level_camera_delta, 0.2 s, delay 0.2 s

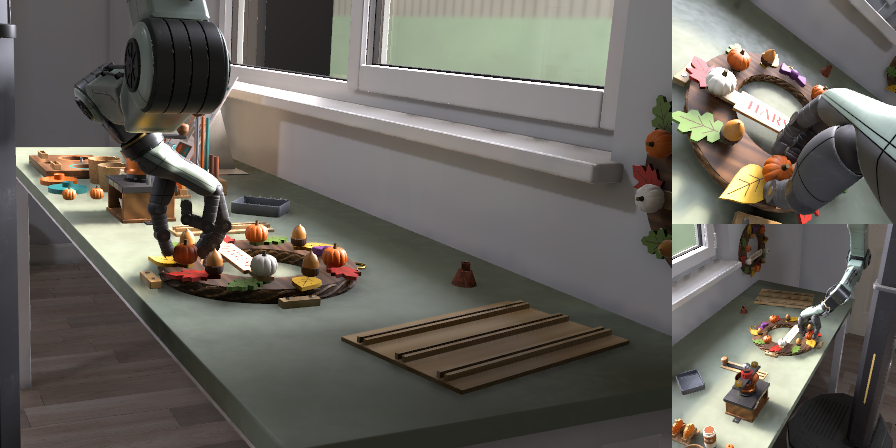R -211 325 1355, 0 100 0, 96 0 28, 32, tips 20 27 149, 31 77 150, 8 78 150, -13 50 73. Base. Camera 380, 1 20 98, 100 -5 0

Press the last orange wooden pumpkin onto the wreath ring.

R500500500500500500504t500498500i500502500m500501500r500500498 B500500500
